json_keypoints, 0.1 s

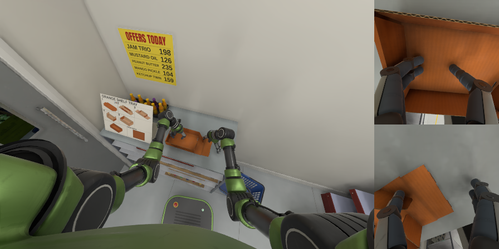R 536 -96 24, -2 -3 -100, -56 -83 3, 126, tips 0 -75 145, 12 74 147, -12 73 147. L 567 159 19, 1 1 -100, -14 -99 -1, 50, tips 0 34 145, 12 -33 147, -12 -34 147. Base. Camera 101 11 862, 57 9 -81, 16 -99 0
{"right": {"points": [538.0, -92.5, 143.7, 577.3, -35.6, 21.5, 495.0, -156.2, 26.1], "thumb": [0.0, -74.9, 145.4], "index": [11.5, 73.7, 146.7], "middle": [-11.5, 73.5, 146.7]}, "left": {"points": [566.7, 158.1, 138.7, 562.5, 124.6, 18.4, 572.4, 193.8, 19.1], "thumb": [0.0, 33.7, 145.5], "index": [11.5, -32.9, 147.0], "middle": [-11.5, -33.7, 147.0]}, "base": [0.0, 0.0, 0.000]}

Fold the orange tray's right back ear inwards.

{"right": {"points": [529.5, -55.4, 143.3, 568.4, 1.6, 20.9, 486.2, -119.1, 25.8], "thumb": [0.0, -75.7, 145.4], "index": [11.5, 74.4, 146.5], "middle": [-11.5, 73.9, 147.4]}, "left": {"points": [565.5, 156.4, 125.8, 560.2, 120.5, 4.8, 570.9, 198.5, 6.8], "thumb": [0.0, 40.6, 146.7], "index": [11.5, -33.0, 147.4], "middle": [-11.5, -36.7, 147.5]}, "base": [0.0, 0.1, 0.000]}
